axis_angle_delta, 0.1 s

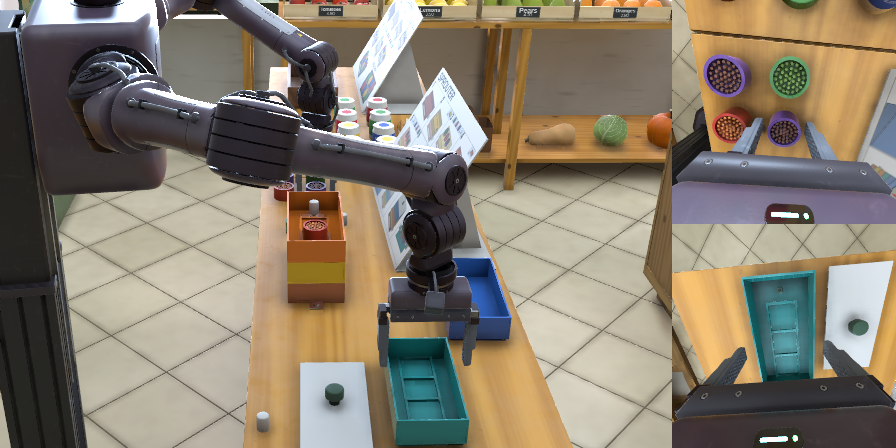R 485 -378 83, 0 0 -100, -99 15 0, 110. L 455 350 21, 0 0 -100, 99 -16 0, 60. Base. Camera 137 -1403 840, 18 87 -45, 98 -20 2

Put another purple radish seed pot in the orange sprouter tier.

right position: 0.0 0.0 0.0
left position: 0.0 0.0 0.0; rotation: -0.18 -0.94 0.29 0.1; gripper: 3.2
base: 0.0 0.0 0.0
